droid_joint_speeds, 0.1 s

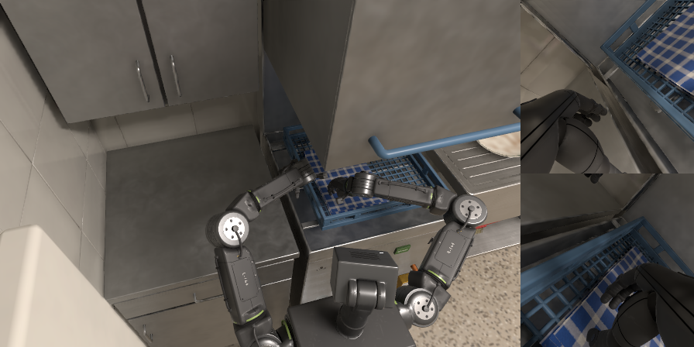R joints 120 55 -108 117 77 -65 56, 520 -180 124, 0 0 -100, 98 17 0, 33, tips 13 18 104, 18 63 105, 3 65 105, -10 66 102, -23 68 92. L joints 127 10 -111 84 93 -69 73, 567 -30 191, 0 0 -100, -100 0 0, 81, tips 13 10 103, 18 -89 104, 3 -90 105, -11 -90 102, -24 -88 86. Torso joints 562. Camera -178 266 1188, 63 -15 -76, -25 -97 -1

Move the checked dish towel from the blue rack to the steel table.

[-0.09, -0.01, -0.03, 0.00, -0.10, 0.06, 0.05, 0.51, 0.000, 0.000, 0.000, 0.000, 0.000, 0.000, 0.000, 0.000, 0.000, 0.000, 0.000, 0.000, 0.000, 0.000, 0.000, 0.00, 0.00, 0.00, 0.00, 0.00, 0.00, 0.00, 0.00, 0.000, 0.000, 0.000, 0.000, 0.000, 0.000, 0.000, 0.000, 0.000, 0.000, 0.000, 0.000, 0.000, 0.000, 0.000, 0.000]
